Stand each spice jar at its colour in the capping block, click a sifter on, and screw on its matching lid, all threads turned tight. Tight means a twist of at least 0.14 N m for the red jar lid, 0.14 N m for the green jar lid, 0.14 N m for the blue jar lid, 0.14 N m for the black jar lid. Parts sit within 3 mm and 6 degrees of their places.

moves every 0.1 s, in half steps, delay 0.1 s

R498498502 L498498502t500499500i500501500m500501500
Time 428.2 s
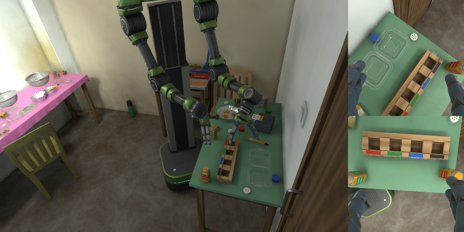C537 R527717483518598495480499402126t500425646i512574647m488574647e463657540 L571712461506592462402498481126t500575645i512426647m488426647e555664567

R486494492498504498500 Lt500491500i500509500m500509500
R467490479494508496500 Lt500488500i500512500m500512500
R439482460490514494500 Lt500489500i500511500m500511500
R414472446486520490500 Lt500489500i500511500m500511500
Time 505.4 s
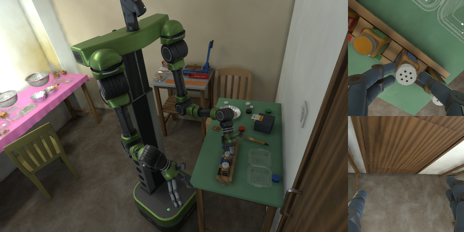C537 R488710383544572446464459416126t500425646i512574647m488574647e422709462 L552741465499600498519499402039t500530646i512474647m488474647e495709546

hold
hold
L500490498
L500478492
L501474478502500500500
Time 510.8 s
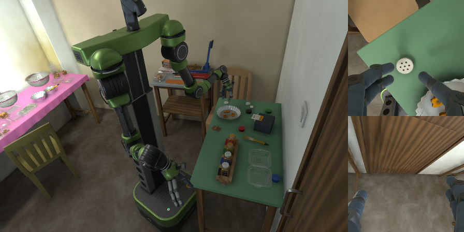C537 R489710384544572446464459416126t500425646i512574647m488574647e422709462 L582758629499600499555500417040t500529646i512472647m488473647e514702581

hold
hold
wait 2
L498496498
hold
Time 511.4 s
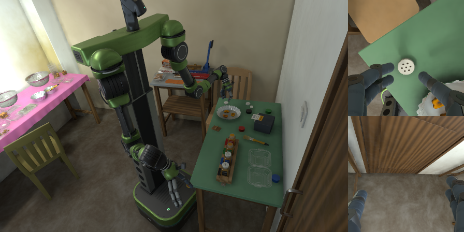C537 R488710383544572446464459416126t500425646i512574647m488574647e422709462 L582758629499600500555500417040t500529646i512472647m488473647e514702581

hold
hold
L498518498
L496538498502500498500
L496550498
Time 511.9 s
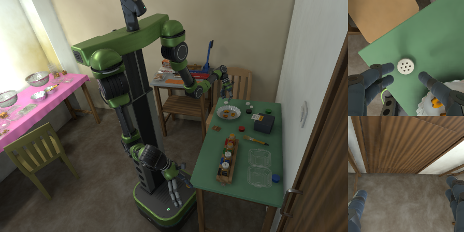C537 R488710383544572446464459416126t500425646i512574647m488574647e422709462 L582758629499600500555500417040t500529646i512472647m488473647e513702581

L496548498
L498530500
L498514500
hold
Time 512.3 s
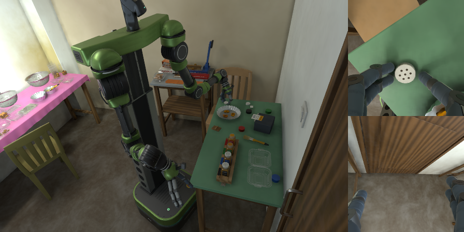C537 R488710383544572446464459416126t500425646i512574647m488574647e422709462 L582766629500600501555501417040t500529646i512472647m488473647e513703581

hold
Lm500499500
Lt500495500i500505500m500505500
Lm500506500
Lt500494500i500505500
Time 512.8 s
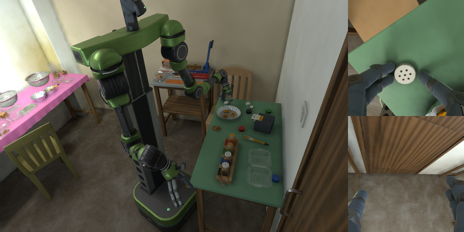C537 R488710383544572446464459416126t500425646i512574647m488574647e422709462 L582766629500600501555500417035t500527646i512475647m488475647e513703581

Lt500494500i500505500m500506500
Lt500494500i500505500m500506500
Lt500499500i500506500m500506500
Lt500497499i500501499m500502499
hold
L496500500
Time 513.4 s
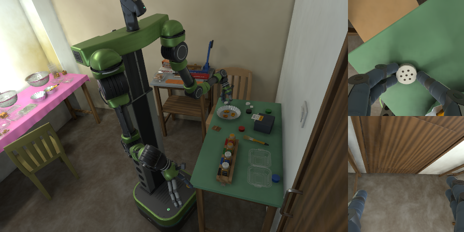C537 R488710383544572446464459416126t500425646i512574647m488574647e422709462 L582766629500600501555500417030t500526646i512479647m488479647e513703581

L496478500
L496452498
L494418484500502500500
L489400460500504500500
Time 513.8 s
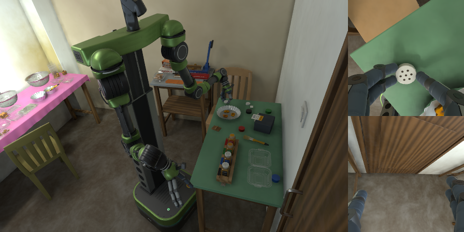C537 R489710384544572446464459416126t500425646i512574647m488574647e422709462 L582760628500600501555501417030t500525646i512478646m488478647e513703580

L482412424
L477438393500504500500
L472464373
L470474365500504500500
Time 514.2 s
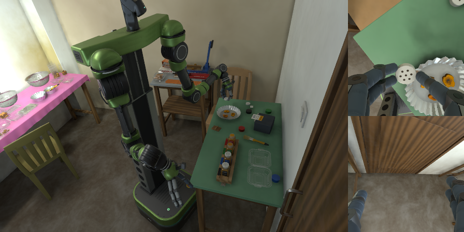C537 R488710383544572446464459416126t500425646i512574647m488574647e422709462 L579748612500600501553501415030t500525646i512478646m488478647e506707570

L470480363
L470480363498504500500
L470482365
L470482365498504500500
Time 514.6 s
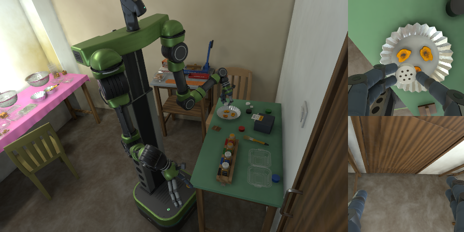C537 R488710383544572446464459416126t500425646i512574647m488574647e422709462 L575745592500600502552501414030t500525646i512478646m488478647e497709560

L470482365
L470482365498504500500
L470480365
L472482365
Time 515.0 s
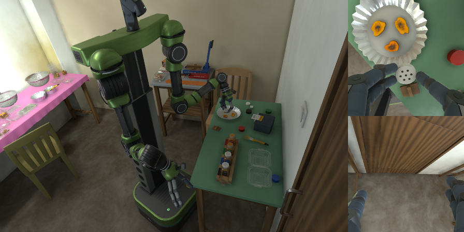C537 R488710383544572446464459416126t500425646i512574647m488574647e422709462 L570742568500600502550501414030t500525646i512478646m488478647e485710553

L472482365498502500500
L472482365498504500500
L472482365
L472482363498504498500
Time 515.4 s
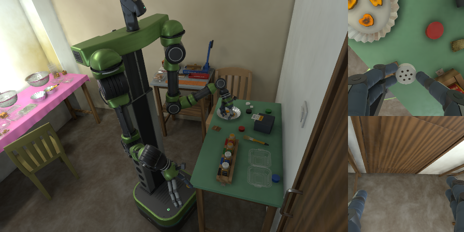C537 R488710383544572446464459416126t500425646i512574647m488574647e422709462 L565738544500600502549502413030t500525646i512478646m488478647e476709553

L472482363
L472480363498504498500
L472480365
L472482365498504500500
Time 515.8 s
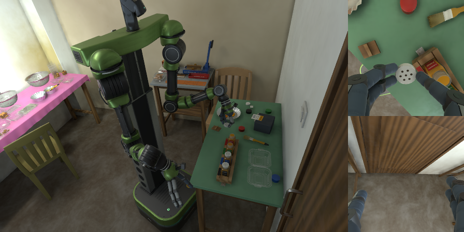C537 R488710383544572446464459416126t500425646i512574647m488574647e422709462 L561735521501600502547501412030t500525646i512478646m488478647e474709558

L472482365
L472482365498504500500
L474486367
L474494375
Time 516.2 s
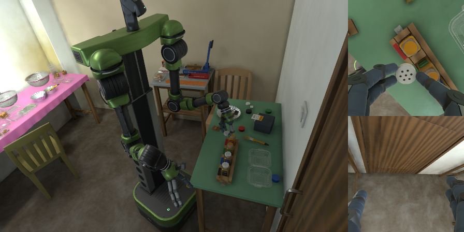C537 R488710383544572446464459416126t500425646i512574647m488574647e422709462 L556732497501600502545501411030t500525646i512478646m488478647e482709559

L481514406498502500500
L488530444
L493530478
hold
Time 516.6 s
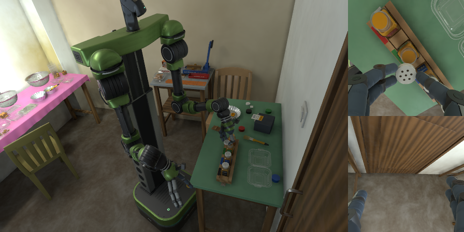C537 R488710383544572446464459416126t500425646i512574647m488574647e422709462 L554735482501600502544501410030t500525646i512478646m488478647e489710554

hold
hold
hold
L500500500
L502500502
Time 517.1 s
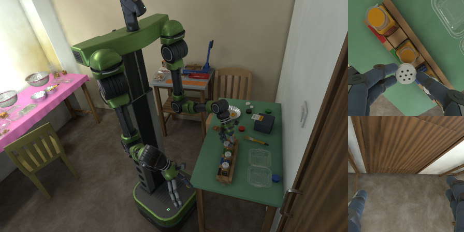C537 R488710383544572446464459416126t500425646i512574647m488574647e422709462 L553736481501600501544501410030t500525646i512478646m488478647e488710555

L514502508498500500500
L528504515496500500500
L533510517494500500500
L528514515
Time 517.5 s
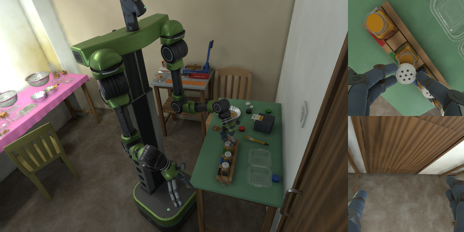C537 R488710383544572446464459416126t500425646i512574647m488574647e422709462 L556737482501600500544500410030t500525646i512478646m488478647e489710554

L518518509
L508520506
hold
hold
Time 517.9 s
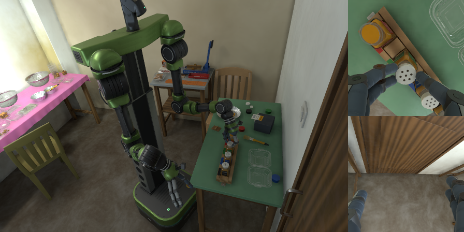C537 R488710383544572446464459416126t500425646i512574647m488574647e422709462 L559740484500600498544498410030t500525646i512478646m488478647e489710554

hold
hold
Lt500499500i500501500m500501500
Lt500501500i500501500m500501500
Lt500502500i500498500m500498500
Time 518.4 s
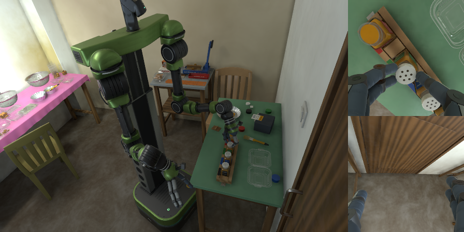C537 R488710383544572446464459416126t500425646i512574647m488574647e422709462 L559741484501600498544498410030t500525646i512478646m488478647e488710554

Lt500503500i500497500m500497500
Lt500504500i500495500m500495500
Lt500503500
Lm500496500
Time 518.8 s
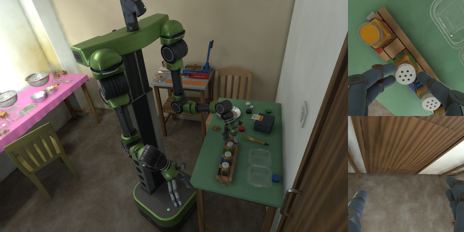C537 R488710383544572446464459416126t500425646i512574647m488574647e422709462 L559741484501600498544498410039t500529646i512473647m488473647e488710554

Lm500498500
Li500499500
hold
L500492498
L502480492
L507474480502502502500
L515482464504500502500
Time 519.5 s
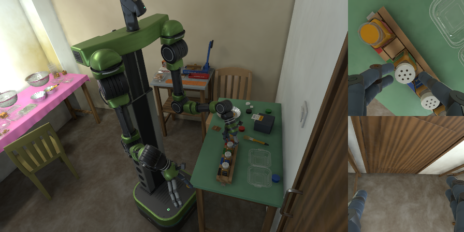C537 R488710383544572446464459416126t500425646i512574647m488574647e422709462 L560740483501600498544498410040t500530646i512472647m488472647e489710554

L517502462
L511520474
L504530490
L500536500m500501500
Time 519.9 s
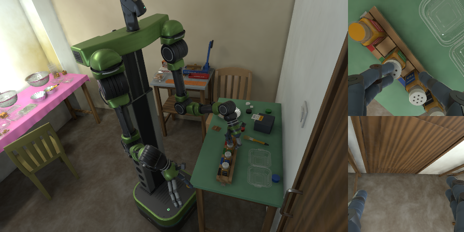C537 R488710383544572446464459416126t500425646i512574647m488574647e422709462 L562739477500600501544501410042t500530646i512471646m488471647e495709549

L500540502
L500538500
Lm500502502
L500536500498502500500i500501502m500502502
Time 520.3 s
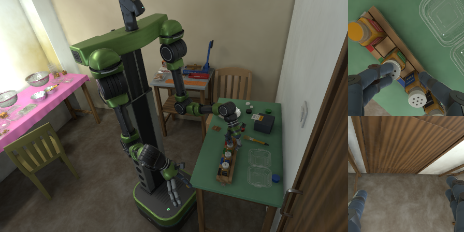C537 R487710384544571446464459416126t500425646i512574647m488574647e422709462 L562739478500600502544502410041t500530646i512472645m488471645e495709548

Li500501503m500503503
hold
hold
Li500502503m500503503
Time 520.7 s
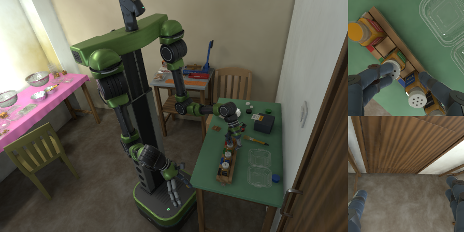C537 R488710384544572446464459416126t500425646i512574647m488574647e422709462 L562739477499600503544503410042t500530646i512471645m488471645e496709548

L500524502494498498500i500502504
L500500502494496498500m500504504
L509486522494494498500
L524480555494492498500
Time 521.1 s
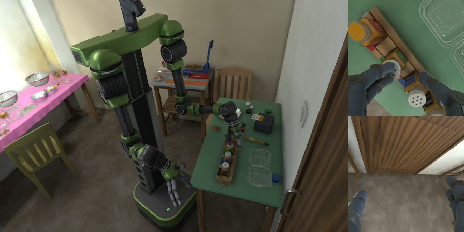C537 R488710383544572446464459416126t500425646i512574647m488574647e422709462 L563738478499600503545503411040t500530646i512472649m488472649e495710548

L539484591496490498500i500501500m500502500
L547494615498488498500i500499498m500499498
L550508625498486500500m500498498
L554516625500486500500
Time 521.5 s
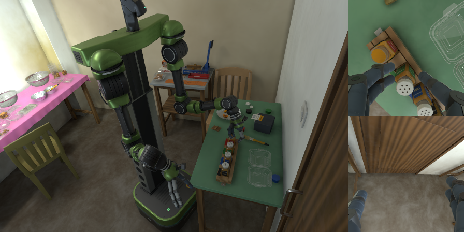C537 R488710383544572446464459416126t500425646i512574647m488574647e422709462 L569737492499600501550501413039t500530646i512473648m488474648e493710551

L556520622500488500500i500499499m500498499
L556520622502488498500
L556518622502488498500
L554518625502488500500
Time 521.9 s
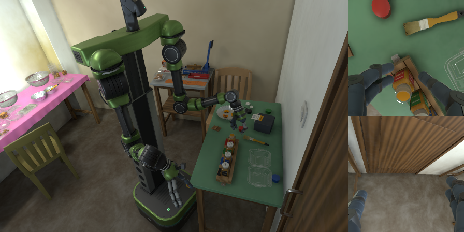C537 R488710383544572446464459416126t500425646i512574647m488574647e422709462 L580741516499600500557501418040t500530646i512472647m488472647e491710554

L554518625500488500500
L554518625500488500500
L554520623502486498500
L554518623502486498500
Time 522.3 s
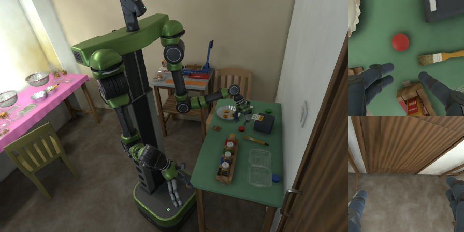C537 R488710383544572446464459416126t500425646i512574647m488574647e422709462 L588744535499600500563500422041t500530646i512472647m488472647e494710554

L554518623502488500500
L554518625502488500500
L554518623502488500500
L554518623502486500500
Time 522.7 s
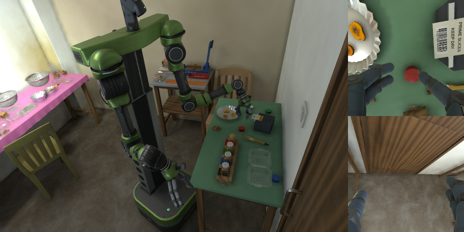C537 R488710383544572446464459416126t500425646i512574647m488574647e422709462 L598747556499600500568501427041t500530646i512472647m488472647e501709556

L554518623500488498500
L554518623500488498500
L554518623502488498500
L554516623502486500500
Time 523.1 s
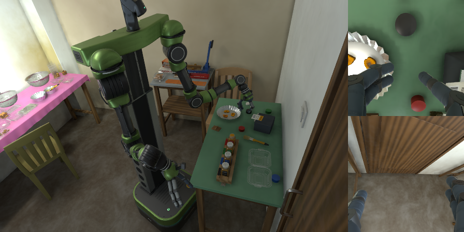C537 R488710383544572446464459416126t500425646i512574647m488574647e422709462 L607751577499600500574500432041t500530646i512472647m488472647e512707562

L554516623502486500500
L554516623502488500500
L551516621502488498500
L551516619502488498500
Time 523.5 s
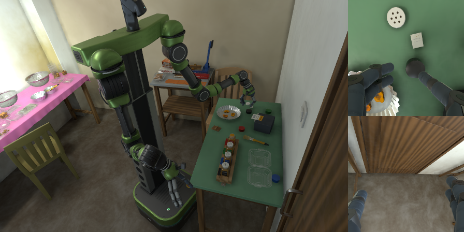C537 R488710383544572446464459416126t500425646i512574647m488574647e422709462 L617754598499600500579501438041t500530646i512472647m488472647e524701571

L545514605500490498500
L534510583500492500500
L522504555500494500500
hold
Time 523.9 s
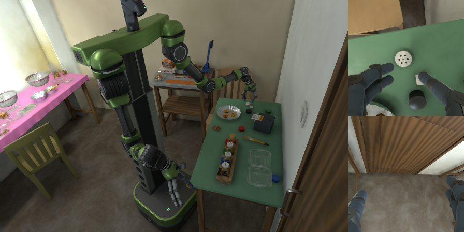C537 R489710384544572446464459416126t500425646i512574647m488574647e422709462 L624757616499600499582501443041t500530646i512472647m488472647e535693582

L502498510502498498500
hold
hold
hold
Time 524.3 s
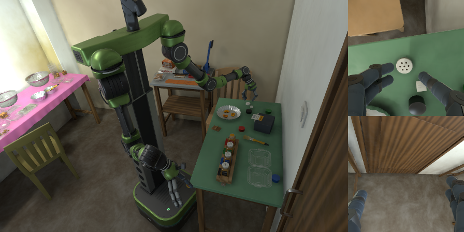C537 R488710383544572446464459416126t500425646i512574647m488574647e422709462 L625757618499600500583501444041t500530646i512472647m488472647e537691584

L494520500
L492540500
L492554500
L496550500
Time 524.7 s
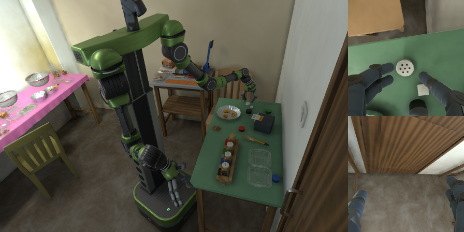C537 R488710383544572446464459416126t500425646i512574647m488574647e422709462 L625761618499600500583501444041t500530646i512472647m488472647e537691584

L498532500
hold
L496502500502500500500
hold
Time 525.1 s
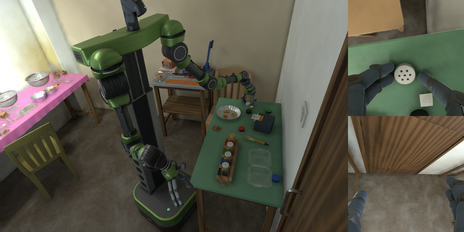C537 R488710383544572446464459416126t500425646i512574647m488574647e422709462 L625766618500600500583500444040t500529646i512472647m488472647e539689585

hold
Lt500495500i500504500m500504500
Li500505500m500505500
Lt500495500i500505500m500505500
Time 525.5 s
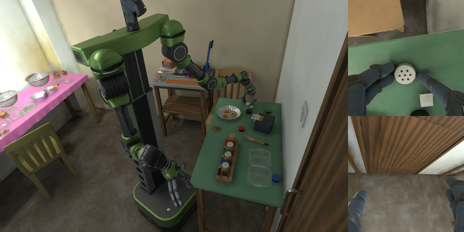C537 R488710383544572446464459416126t500425646i512574647m488574647e422709462 L625766618500600501583501444038t500529646i512473647m488473647e539690585

Lt500495500i500505500m500505500
Lt500495500i500505500m500505500
Lt500495500i500505500m500505500
Lt500498499i500501499m500501499
Lm500501499
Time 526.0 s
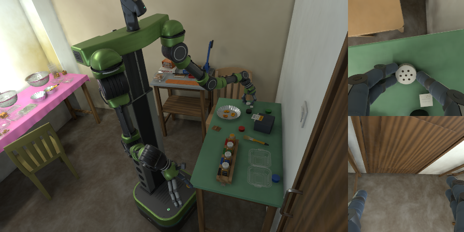C537 R488710383544572446464459416126t500425646i512574647m488574647e422709462 L625766618500600501583501444030t500525646i512479647m488479647e539690585

L494500500i500500499
L494480498500502500500
L492456492500504500500
L481436469500506500500
L466434439500508500500
